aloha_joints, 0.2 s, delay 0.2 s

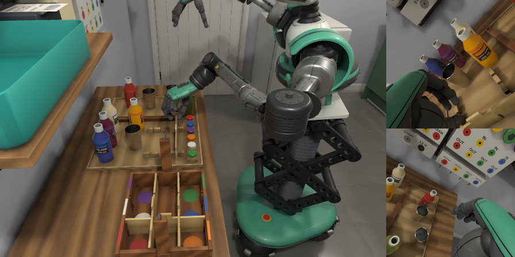R joints 126 25 -76 100 -99 100 -107, 484 -4 371, 0 0 -100, 100 0 0, 96, tips 15 -12 123, 21 106 124, 4 106 125, -13 107 122, -28 104 102. L joints 94 73 -86 133 41 -84 73, 493 263 132, 11 17 -98, -97 -22 -14, 13, tips 15 -33 125, 24 -61 125, 6 -61 125, -10 -40 66, -21 -39 60. Torso joints 192. Base. Camera 299 1026 641, 14 -80 -58, -99 -17 0
[1.640, 1.266, -1.498, 2.317, 0.719, -1.469, 1.279, 0.14, 0.015, -0.033, 0.125, 0.024, -0.061, 0.125, 0.006, -0.061, 0.125, -0.010, -0.040, 0.066, -0.021, -0.039, 0.060, 2.198, 0.437, -1.331, 1.742, -1.733, 1.749, -1.875, 1.00, 0.015, -0.012, 0.123, 0.021, 0.106, 0.124, 0.004, 0.106, 0.125, -0.013, 0.107, 0.122, -0.028, 0.104, 0.102, 0.192, 0.000, 0.000, 0.000]

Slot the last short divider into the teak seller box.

[1.613, 1.265, -1.513, 2.321, 0.685, -1.432, 1.275, 0.14, 0.015, -0.033, 0.125, 0.023, -0.061, 0.125, 0.006, -0.061, 0.125, -0.010, -0.040, 0.066, -0.021, -0.039, 0.060, 2.197, 0.438, -1.331, 1.742, -1.733, 1.749, -1.875, 1.00, 0.015, -0.012, 0.123, 0.021, 0.106, 0.124, 0.004, 0.106, 0.125, -0.013, 0.107, 0.122, -0.028, 0.104, 0.102, 0.192, 0.000, 0.000, 0.000]
